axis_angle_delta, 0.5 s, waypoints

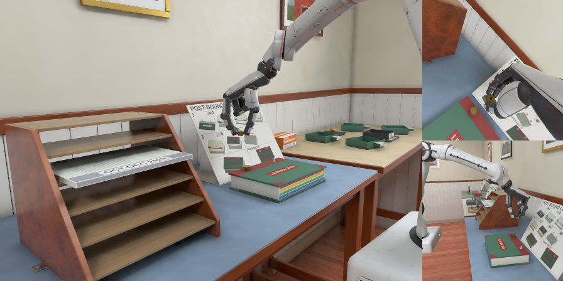R 692 -99 191, 1 -1 -100, 91 41 1, 19, tips 21 45 177, 34 83 178, 9 87 178, -15 61 80, -31 59 72. Base. Camera -50 674 351, 74 -65 -18, -66 -75 -2

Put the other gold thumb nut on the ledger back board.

position: -1.4 -15.0 -5.7; rotation: 0.00 0.01 1.00 32.3; gripper: 0.4; thumb: 0.1 1.5 -0.4; index: -0.1 -0.8 -0.2; middle: 0.0 -0.7 -0.3; ring: 0.0 0.0 0.0; little: 0.1 0.0 0.1
base: 0.0 0.0 0.0
